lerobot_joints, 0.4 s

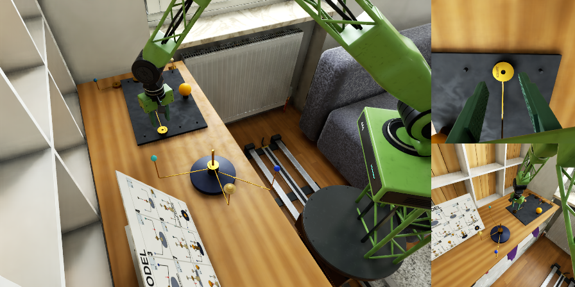R joints -2 49 96 0 35 45, 909 34 65, 0 0 -100, 67 74 0, 46. Torso joints 636. Base. Camera 573 723 786, 12 -65 -75, -98 -19 1
{"j1.pos": -2.3, "j2.pos": 48.7, "j3.pos": 96.3, "j4.pos": -0.2, "j5.pos": 35.3, "j6.pos": 44.7, "grip.pos": 44, "t1.pos": 636.1, "forward.pos": 0.0, "left.pos": 0.0, "turn_left.pos": 0.0}

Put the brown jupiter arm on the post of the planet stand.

{"j1.pos": -2.4, "j2.pos": 51.7, "j3.pos": 96.8, "j4.pos": -0.2, "j5.pos": 31.7, "j6.pos": 44.7, "grip.pos": 44, "t1.pos": 636.2, "forward.pos": -0.1, "left.pos": 0.1, "turn_left.pos": 0.0}
